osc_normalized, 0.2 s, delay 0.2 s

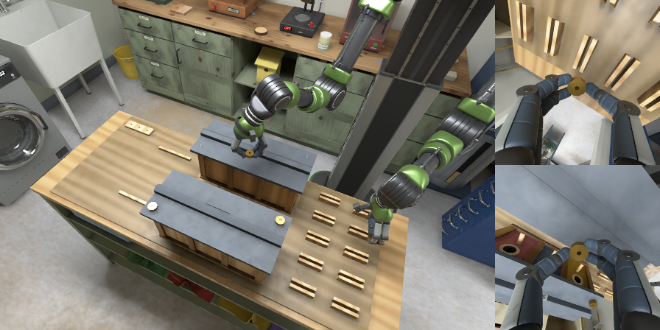R 568 -446 263, -4 4 -100, -64 77 5, 19, tips 0 -18 145, 12 18 146, -12 18 146. L 602 9 126, 34 19 -92, -89 -26 -38, 18, tips 0 19 144, 12 -17 146, -12 -16 145. Base. Camera 1113 -236 936, -58 -23 -78, -41 91 4

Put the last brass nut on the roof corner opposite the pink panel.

[-0.004, -0.301, -0.025, -0.012, -0.011, -0.044, 0.94, 0.000, 0.000, 0.000, 0.000, 0.000, 0.000, 0.000, 0.000, 0.000, -0.093, -0.158, 0.097, -0.050, 0.011, 0.224, 0.95, 0.000, 0.000, 0.000, 0.000, 0.000, 0.000, 0.000, 0.000, 0.000, 0.000, 0.000, 0.000]
